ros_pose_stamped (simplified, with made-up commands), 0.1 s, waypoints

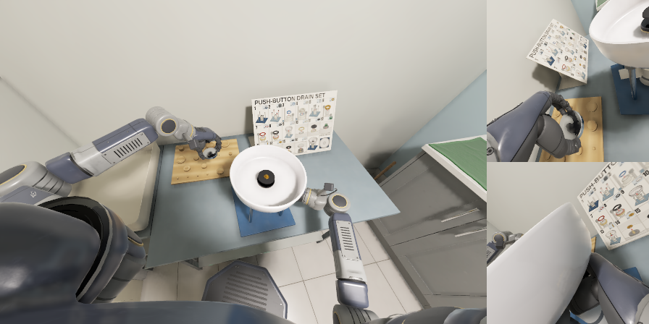R 403 6 138, -42 90 -14, 91 42 0, 15, tips 15 27 124, 16 67 125, 7 46 63, -10 43 56, -22 42 51. L 503 249 167, 0 0 -100, -84 55 0, 52, tips 15 -13 124, 24 -79 126, 7 -81 125, -10 -42 57, -22 -41 52. Base. Head 13 52. Camera 106 18 661, 60 14 -79, 23 -97 0
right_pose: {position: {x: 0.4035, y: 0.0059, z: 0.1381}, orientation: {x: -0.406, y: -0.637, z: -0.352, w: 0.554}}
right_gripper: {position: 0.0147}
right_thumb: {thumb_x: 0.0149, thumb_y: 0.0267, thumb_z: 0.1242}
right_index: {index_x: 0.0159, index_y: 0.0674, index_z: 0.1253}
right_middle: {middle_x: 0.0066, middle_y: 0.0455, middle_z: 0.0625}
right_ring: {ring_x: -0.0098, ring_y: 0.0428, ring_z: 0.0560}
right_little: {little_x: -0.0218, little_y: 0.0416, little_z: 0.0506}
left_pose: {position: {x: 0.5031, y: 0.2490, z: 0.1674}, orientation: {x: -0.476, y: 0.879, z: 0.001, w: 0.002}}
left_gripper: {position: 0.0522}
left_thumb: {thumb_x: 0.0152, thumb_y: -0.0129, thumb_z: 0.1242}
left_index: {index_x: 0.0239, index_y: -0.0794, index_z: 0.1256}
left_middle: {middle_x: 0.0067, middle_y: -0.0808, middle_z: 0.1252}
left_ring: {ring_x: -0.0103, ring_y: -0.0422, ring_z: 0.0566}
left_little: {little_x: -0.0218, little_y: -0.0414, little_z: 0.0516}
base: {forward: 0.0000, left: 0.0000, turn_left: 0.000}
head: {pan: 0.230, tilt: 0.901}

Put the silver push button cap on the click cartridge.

right_pose: {position: {x: 0.4035, y: 0.0063, z: 0.1378}, orientation: {x: -0.406, y: -0.637, z: -0.353, w: 0.552}}
right_gripper: {position: 0.0004}
right_thumb: {thumb_x: 0.0151, thumb_y: 0.0428, thumb_z: 0.1194}
right_index: {index_x: 0.0173, index_y: 0.0510, index_z: 0.1201}
right_middle: {middle_x: 0.0066, middle_y: 0.0448, middle_z: 0.0634}
right_ring: {ring_x: -0.0100, ring_y: 0.0426, ring_z: 0.0559}
right_little: {little_x: -0.0215, little_y: 0.0416, little_z: 0.0505}
left_pose: {position: {x: 0.4899, y: 0.2186, z: 0.2177}, orientation: {x: -0.451, y: 0.893, z: 0.003, w: -0.001}}
left_gripper: {position: 0.0372}
left_thumb: {thumb_x: 0.0160, thumb_y: -0.0226, thumb_z: 0.1236}
left_index: {index_x: 0.0234, index_y: -0.0752, index_z: 0.1253}
left_middle: {middle_x: 0.0066, middle_y: -0.0738, middle_z: 0.1240}
left_ring: {ring_x: -0.0095, ring_y: -0.0417, ring_z: 0.0568}
left_little: {little_x: -0.0211, little_y: -0.0406, little_z: 0.0523}
base: {forward: -0.0002, left: -0.0001, turn_left: 0.000}
head: {pan: 0.231, tilt: 0.894}
